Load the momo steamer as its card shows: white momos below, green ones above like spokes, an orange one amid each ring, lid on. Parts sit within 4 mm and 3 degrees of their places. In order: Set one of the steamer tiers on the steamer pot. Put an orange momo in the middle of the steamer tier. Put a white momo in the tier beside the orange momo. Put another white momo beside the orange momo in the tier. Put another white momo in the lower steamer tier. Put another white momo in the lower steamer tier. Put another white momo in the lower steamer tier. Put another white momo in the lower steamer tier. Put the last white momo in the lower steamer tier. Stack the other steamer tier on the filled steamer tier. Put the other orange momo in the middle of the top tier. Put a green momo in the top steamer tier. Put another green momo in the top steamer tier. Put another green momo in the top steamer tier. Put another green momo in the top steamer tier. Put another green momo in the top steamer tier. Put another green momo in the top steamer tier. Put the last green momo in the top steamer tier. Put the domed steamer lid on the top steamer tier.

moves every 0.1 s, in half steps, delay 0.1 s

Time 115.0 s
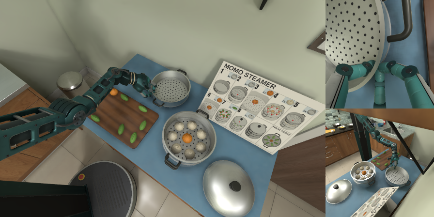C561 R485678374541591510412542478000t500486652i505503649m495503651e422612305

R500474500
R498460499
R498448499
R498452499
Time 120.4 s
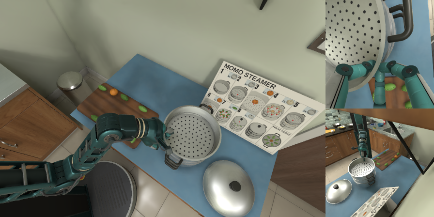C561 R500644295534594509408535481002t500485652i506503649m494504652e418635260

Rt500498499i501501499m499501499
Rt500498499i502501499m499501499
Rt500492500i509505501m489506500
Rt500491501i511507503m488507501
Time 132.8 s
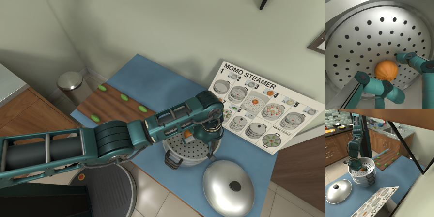C561 R532650299477597513416474548058t500530607i536521653m464521652e469594276

R484478513498498496500
R470460527496500492500
R457444539495500488500
R442428550494500485500
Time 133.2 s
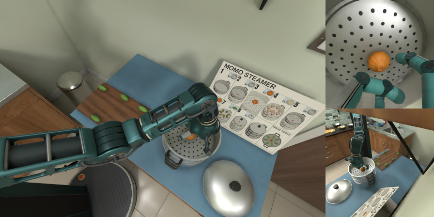C561 R528644302482598511415479548058t500530607i535520653m464521652e466598277

R433422558493498484500
R429436560491498482500
R429462560493500484500
R430504561493500484500
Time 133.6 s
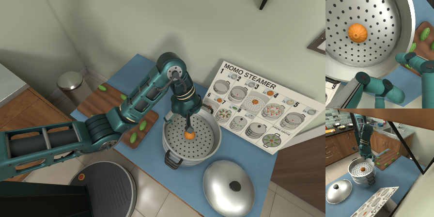C561 R515630314495600507412493548058t500530607i535520653m464521652e457604286

R430538561492498485500
R430568561490498487500
R432580563489500488500
R430588561489500488500
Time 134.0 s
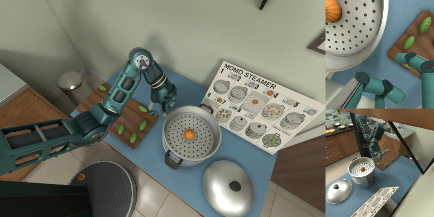C561 R501639326506600501412505547058t500530607i535520653m464521652e443612292

R430588561490500487500
R431588560490500487500
R433586558490498487500
R439576554492498488500
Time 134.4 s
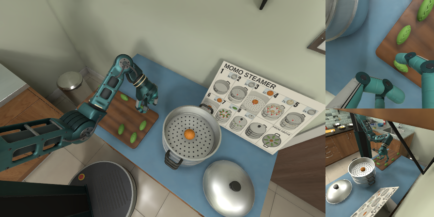C561 R487657339516599493413517546058t500530607i535520653m464521652e430617296

R449564546493498489500
R463544532496500492500
R479528519498500496500
R491512508
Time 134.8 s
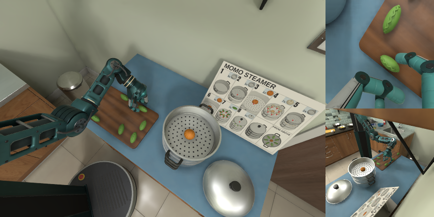C561 R477669347523597488414526545058t500530607i535520653m464521652e423616301

R496504502500500500500
hold
hold
Ri492495500m509495500
hold
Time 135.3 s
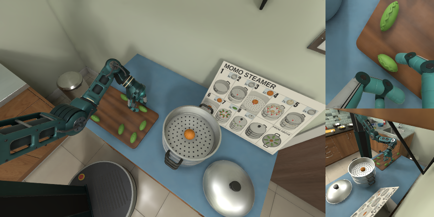C561 R476670348523597488414526545058t500530607i535520653m464521652e422616302

hold
hold
hold
hold
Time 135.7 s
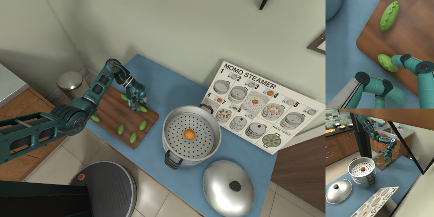C561 R476670348523597488414526545046t500530607i528516653m473516652e422616302

hold
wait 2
R500524500500498500500
R500546500500496500500
R500546500
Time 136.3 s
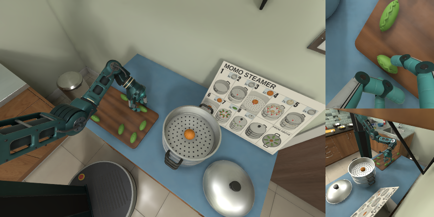C561 R476673347523597488414526544045t500530607i527516653m473516652e422616302

R502530501
R500516500
hold
R500500500
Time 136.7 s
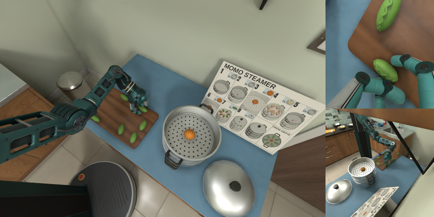C561 R476679347523597488414526543045t500530607i527516653m473516652e422615302

hold
hold
Ri491495500m508495500
hold
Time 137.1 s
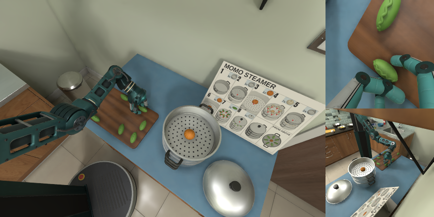C561 R476679348523597489414526543045t500530607i527516653m473516652e422615302

hold
hold
Ri496498499m504498500
Ri495497498m506497499
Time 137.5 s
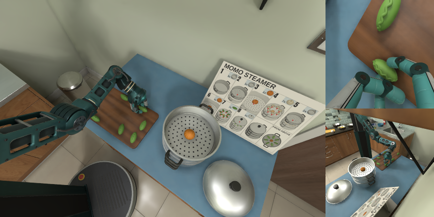C561 R476679348523597489414526543035t500530607i520512653m479512653e422615302

Ri494497498m507496498
Ri493496497m508495497
hold
Ri492495496m508495496
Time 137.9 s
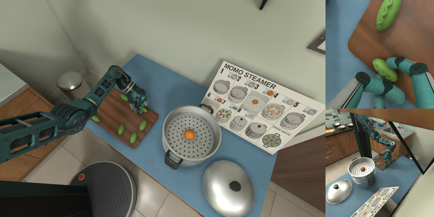C561 R476679348523597489414526543033t500530607i519511653m481511653e422615302

hold
hold
R500480500
R500460500
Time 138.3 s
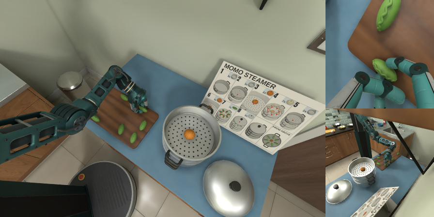C561 R476679348523597489414526543031t500530607i519511652m482510652e422615302

R500442500
R498438499
R500458500
R500484500
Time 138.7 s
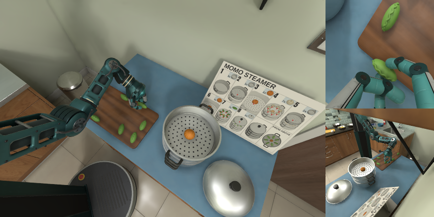C561 R476667348523597489414526543031t500530607i518511652m483510652e422616301

hold
hold
R500490500
R500478500
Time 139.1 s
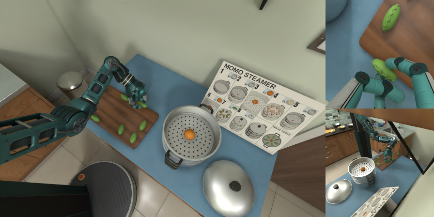C561 R476666348523597489414526543031t500530607i518510652m483510652e422616301

R501458498
R506440492
R524420481
R542410465
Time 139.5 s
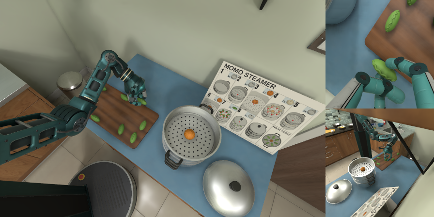C561 R477656347523597489414526543031t500530607i518510652m483510652e422616301

R566406443
R585408427
R595412418500502500500
R599422416
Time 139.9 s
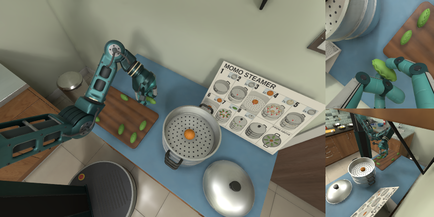C561 R492637335523597489414525543030t500530607i518510652m483510652e430615299

R602440413498502499500
R600460415498502499500
R600480415
R600496415
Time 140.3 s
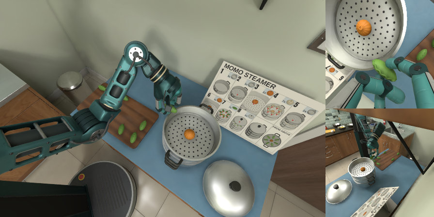C561 R513626317523597488414526545031t500530607i518510652m483510652e443611294

R602516413500502500500
R599532416
R590552424500502497500
R575564435
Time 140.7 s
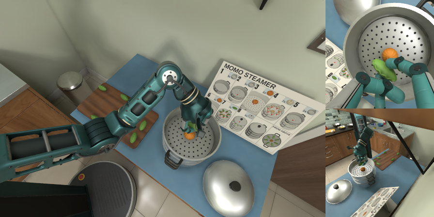C561 R534630299522597488415525545030t500530607i518510652m483510652e455607284

R554566454
R534560471
R515550489
R504538498
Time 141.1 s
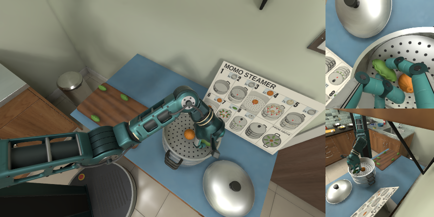C561 R544643290523597488415526546031t500530607i518510652m483510652e459607278

R499526502
R499516502500500500500
R499508502
hold
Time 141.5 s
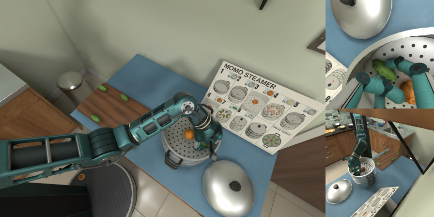C561 R545648290523597488415526546031t500530607i518510652m483510652e458608277

hold
hold
Ri510506500m491505500
Ri510505499m490506499
Ri508505498m491505498
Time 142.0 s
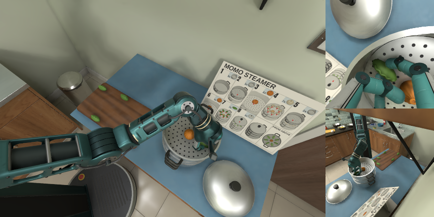C561 R544648290523597488415526546032t500530607i519511652m482511652e458608277

Ri506504500m493504500
Ri502501501m498501501
Ri500500502
hold
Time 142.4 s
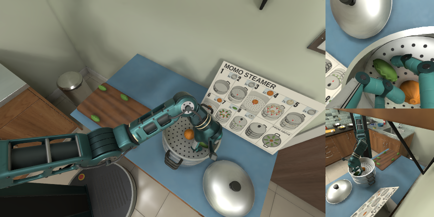C561 R544648290523597488415526546047t500530607i528516652m472516652e458608277

hold
hold
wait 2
R500494500
R500482500e500482500
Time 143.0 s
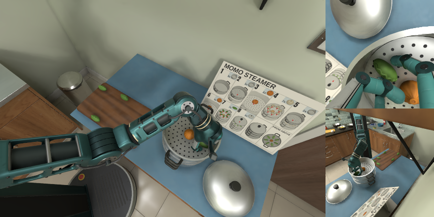C561 R544648290523597488415526546045t500530607i527516652m473516652e458608277

R500466500e500464500
R500458500e500454500
R498464499e500462500
R500480500e500478500
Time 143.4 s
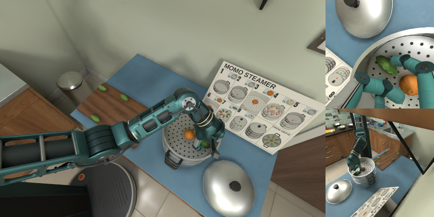C561 R545642290523597488415526546045t500530607i527516652m473516652e458602277

R500494500
hold
hold
hold
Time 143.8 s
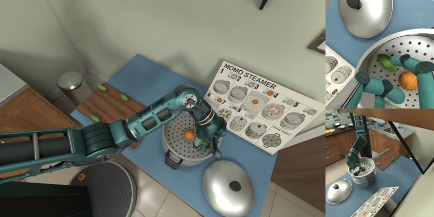C561 R544639290523597488415526546045t500530607i527516652m473516652e458600277

R500498500
R500490503501502498500
R501478511503508497500
R501460530505518494500
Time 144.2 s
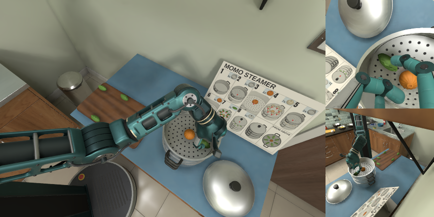C561 R544638290523596488416526547045t500530607i527516652m473516652e458600277

R500448550509530492500
R498450571517544486500
R495462584524554484500
R489480590531558484500
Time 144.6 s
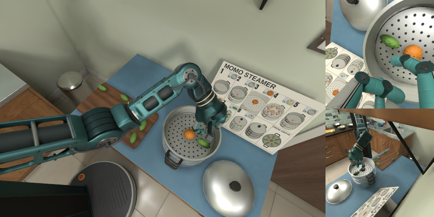C561 R544628302528595491432527569045t500530607i527516652m473516652e460592284

R485494586537556484500
R480502583543554486500
R477504577546552489500
R472506573549550491500
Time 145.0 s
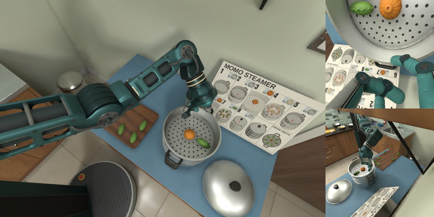C561 R541627320537593504468509594045t500530607i527516652m473516652e461581294

R466508571552548494500
R461508569554548498500
R459508565556546502500
R454514561557542504500
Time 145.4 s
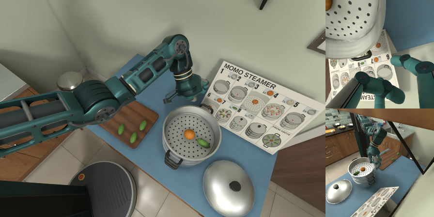C561 R534628336545586523502473596045t500530607i527516652m473516652e459582297

R450520557559540505500
R442530556558540509500
R439538554555540515500
R434546554548542524500
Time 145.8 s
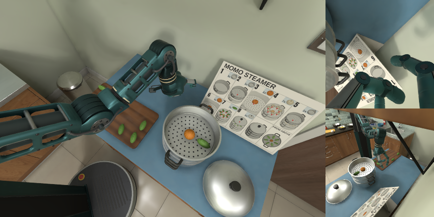C561 R523633348551575542530439573045t500530607i527516652m473516652e452593295

R428550552540544533500
R420550548531548541500
R417548543522550545500
R411548540515552544500
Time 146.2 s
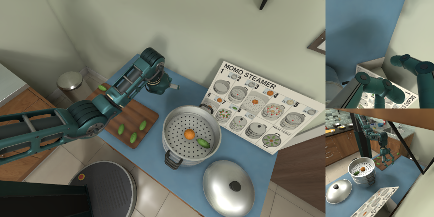C561 R507643359548576544565435539045t500530607i527516652m473516652e446600294

R407546537509554542500
R402546533503558539500
R399546530499560536500
R393548525493562533500
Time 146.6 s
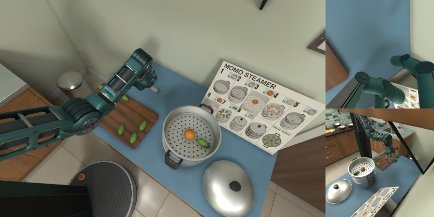C561 R487653366540587530590457504045t500530607i527516652m473516652e440601297

R388546521488564529500
R384548517484564523500
R385548513480564517500
R393544507478558513500
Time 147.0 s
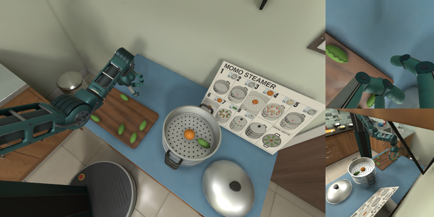C561 R463664370531595505589472465045t500530607i527516652m473516652e431603302

R405538504481550510500
R433528502485534506500
R459518499490520502500
R482508500496510502500
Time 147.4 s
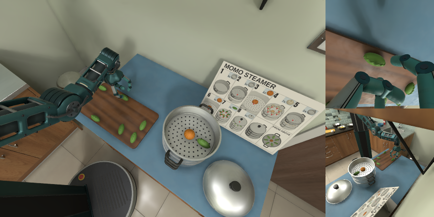C561 R446671370524596483576471442045t500530607i527516652m473516652e423602308

hold
hold
hold
hold
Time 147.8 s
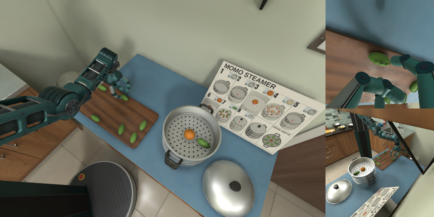C561 R444672370523596482575471440045t500530607i527516652m473516652e422601309

R501524498500498500500
R498546499
R498546499500498500500
R502532501
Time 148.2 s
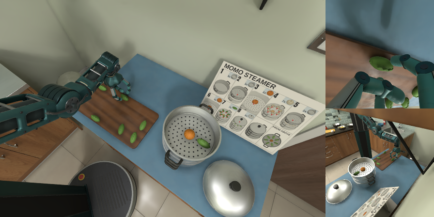C561 R444678370523596482575471441045t500530607i527516652m473516652e422599310

R502516501
R500504500500500500500
hold
hold
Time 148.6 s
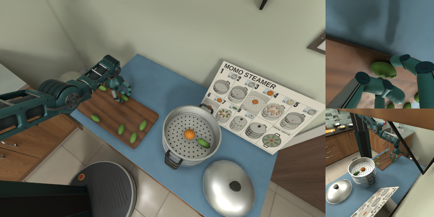C561 R444681370523596482575471441045t500530607i527516652m473516652e423597312

R500500500i492495500m509495500
hold
hold
Rm503498500
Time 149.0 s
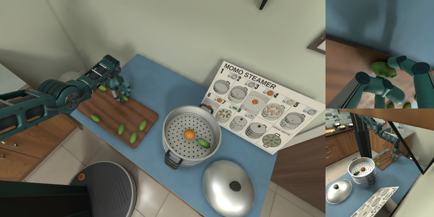C561 R444681370523596482575471441035t500530607i521512653m479512652e423597312

Ri496498500m503498500
Ri495497499m504497500
Ri493496498m506497499
Ri492496497m506496498
Ri492495496m507496497
Rm507496496
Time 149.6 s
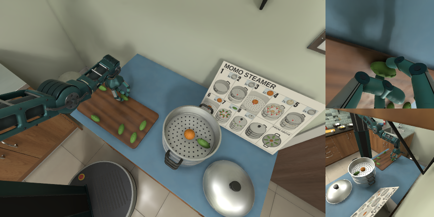C561 R444681370523596482575471441033t500530607i519511653m481511653e423597312

hold
hold
R500480500
R500460500
